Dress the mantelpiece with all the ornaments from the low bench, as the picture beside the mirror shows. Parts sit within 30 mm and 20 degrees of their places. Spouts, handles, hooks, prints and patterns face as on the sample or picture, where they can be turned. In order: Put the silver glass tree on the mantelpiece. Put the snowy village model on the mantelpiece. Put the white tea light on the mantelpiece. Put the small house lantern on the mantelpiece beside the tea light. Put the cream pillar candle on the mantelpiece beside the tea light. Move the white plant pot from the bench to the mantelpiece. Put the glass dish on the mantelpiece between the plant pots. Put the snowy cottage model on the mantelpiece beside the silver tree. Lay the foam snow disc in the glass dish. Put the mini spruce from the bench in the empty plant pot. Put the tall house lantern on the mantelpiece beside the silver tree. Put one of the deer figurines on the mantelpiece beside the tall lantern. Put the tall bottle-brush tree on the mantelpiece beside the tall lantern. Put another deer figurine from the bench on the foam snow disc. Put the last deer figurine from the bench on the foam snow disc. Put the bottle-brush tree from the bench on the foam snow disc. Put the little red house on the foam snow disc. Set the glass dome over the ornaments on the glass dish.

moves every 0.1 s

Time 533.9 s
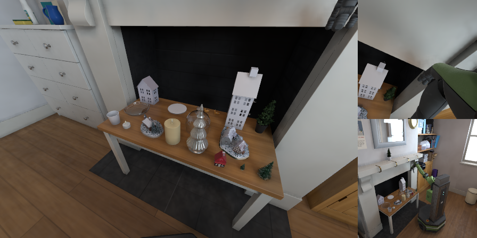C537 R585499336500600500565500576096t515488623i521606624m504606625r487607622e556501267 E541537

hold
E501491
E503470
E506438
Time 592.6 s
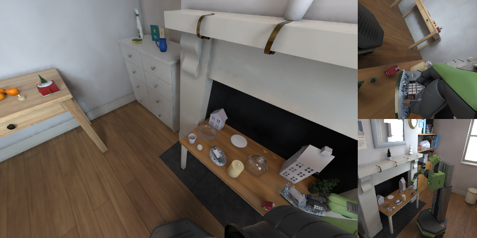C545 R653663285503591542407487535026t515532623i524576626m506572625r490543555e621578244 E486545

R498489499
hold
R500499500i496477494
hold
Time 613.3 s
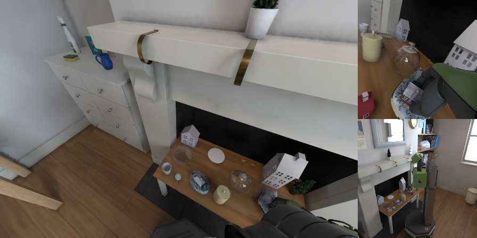C545 R623691280473596505477489597030t515531625i523576625m506576626r490541560e616588230 E486545

R500499500t502522492i499488498r500500499
Rt502523492m500489497
Rt502524491i499487498m500488496
hold
Rt503526490i499486497m500487496r500501499
hold
Rt503528489i499485497m499486495r500501499
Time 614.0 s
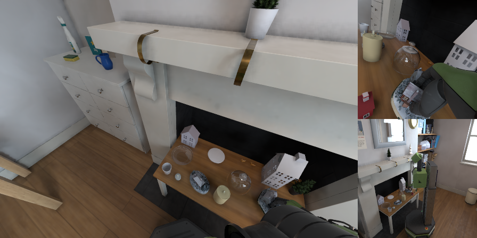C545 R623691280472596505477489597030t515531625i523576625m507576626r490542559e616588230 E486545

Rt503529488i499484497r500500499
Rt503530488m499485495
Rt503531487m500485495
Rt503532486i499483496r500500499
Rt503533485i499482496m500484494
R501498501
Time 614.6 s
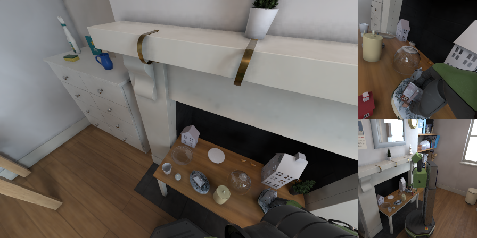C545 R623691280472596505477489597029t515532625i523576625m506576625r490542557e616588230 E486545

R501492501501496500500t504535484i499481496m499483494r499501499
R502486501501492500500
R504481501501489500500t504536483i498480495m499482493
R503480499502487501500
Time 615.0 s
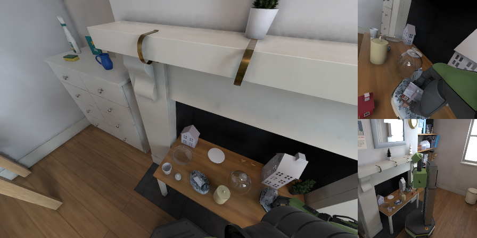C545 R624685280472596501464489593029t515532625i523576625m506576625r489543556e618583233 E486545

R500482494505488502500
R495486489507489504500
R491489485509490506500
R489491483509491506500
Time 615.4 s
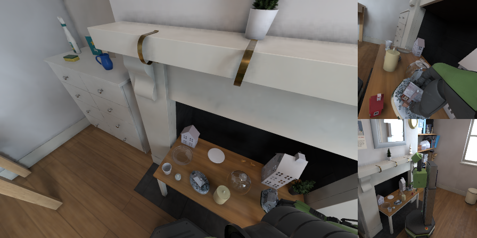C545 R621680275465594505451477584029t515532625i523576625m505576625r489543556e619582233 E486545

R487492481510492506500
R484493479511493506500
R482494478512495506500
R480496478512496506500
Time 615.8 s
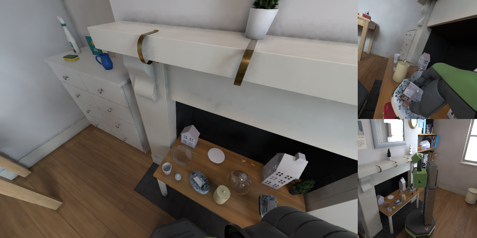C545 R613678267456589516446460574029t515532625i523576625m505575625r489543556e617585227 E486545

R479498480511497505500
R481499483510499504500
R489499490
R496499497502500501500
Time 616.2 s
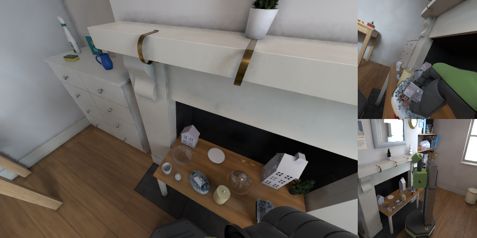C545 R607678261452584524447450568029t516531625i523576625m505575625r489543556e613589221 E486545

hold
Rt502536483r500500499
hold
hold
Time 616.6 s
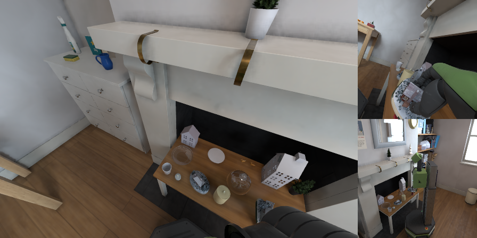C545 R607678261452584524447450568029t515531625i523576625m505575625r489543556e613588221 E486545

R500497500
R500495500
R500492500
R500488500e500491500
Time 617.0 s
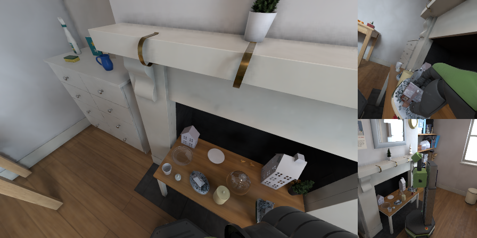C545 R607678261452584524447450569029t515531625i523576625m505575625r489543556e613589221 E486545

R500484499e500487501
R500481499e500483500
R500478500e500481500
R500475500e500478501
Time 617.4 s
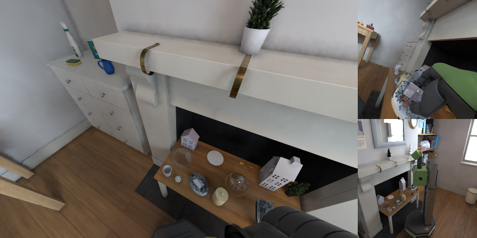C545 R607678261452584524447450568029t515531625i523576625m505575625r489543556e613590221 E486545

R499472500e501477501
R499470499e502476502
R499471500e501477502
R499473500e501478501
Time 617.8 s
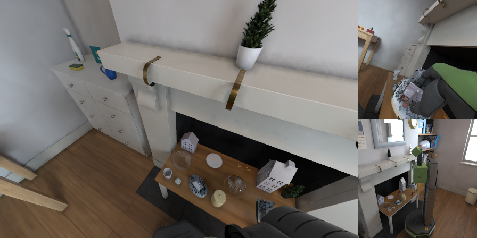C545 R607676261451584523446450568029t515531625i523576625m505575625r489543555e614589222 E486545

R499474500e500479500
R499473500e500478501
R499474500e500478501
R499474500502502499500e500479500
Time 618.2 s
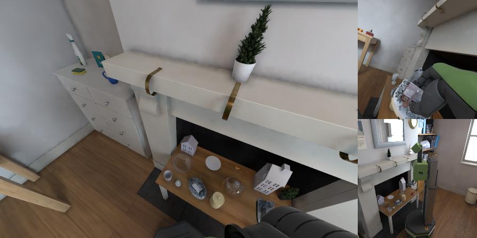C545 R607676261451584523446450568029t515531625i523576625m505575625r489543556e614589222 E486545

R499474499e500479500
R499474499e500478500
R499474500e501477501
R499476500e500478500
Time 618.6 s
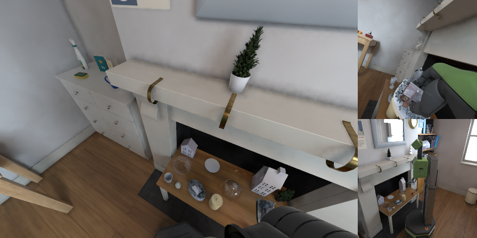C545 R607676261451584524446449567029t515531625i523576625m505575625r489543555e614589222 E486545

R499476500e500478500
R499474499e501478501
R499473499e501477501
R500474500e501477501
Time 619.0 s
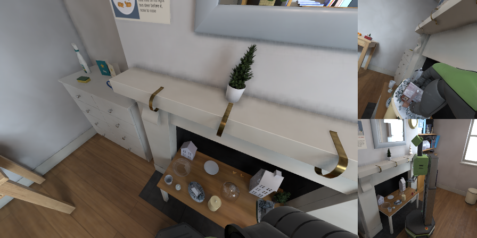C545 R607676261451584524446449567029t515531625i523576625m505575625r489543555e614589221 E486545

R499475500e501478501
R499475500e501478501
R499475499e500478500
R499474499e501477501
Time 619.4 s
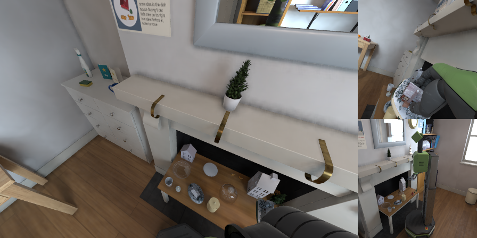C545 R607676261451584524446449567029t515531625i523576625m505575625r489543556e614589221 E486545

R499474500e501478501
R499474500e501477501
R499475500e501478501
R499474500e501477501
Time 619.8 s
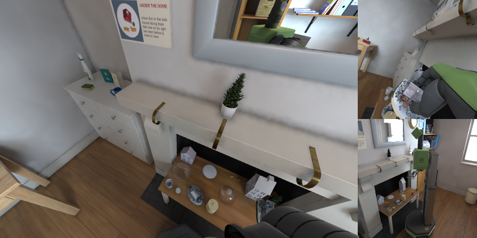C545 R607676261451584524446449567029t515531625i523576625m505575625r489543555e614589221 E486545

R499474499e501477501
R499475499e500478500
R499475500e500478501
R499475500e500478501
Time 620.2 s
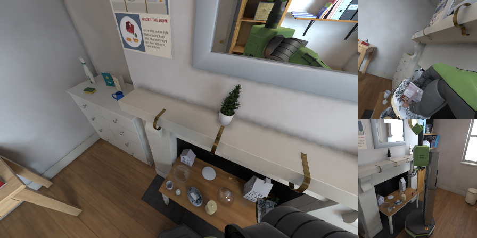C545 R607676261451584524446449567029t515531625i523576625m505575625r489543555e614589221 E486545

R499477500e500478500
R499481499e499480499
R499485499e499486499
R500490499t502535483m501482493e500492500
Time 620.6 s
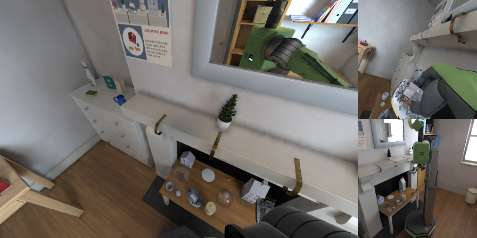C545 R607678261452584525447450568029t515531625i523576625m505575625r489543555e613589221 E486545

R500494500
hold
hold
hold
hold
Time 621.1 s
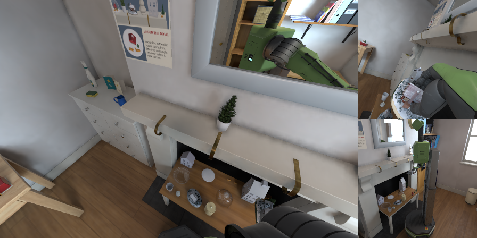C545 R607678261452584525447450568029t513531624i523575625m507575625r489543555e613589221 E486545

B500500499
B500500495
Rt505536484i499482496 B500500489
B500500481
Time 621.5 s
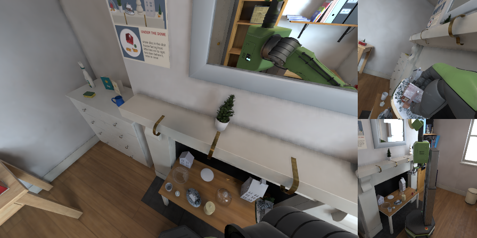C545 R607678261452584525447450568029t514531624i524575625m507575625r489543555e613589221 E486545

R500499499 B500500475
R500499498 B500500468
B500500462
B500500456
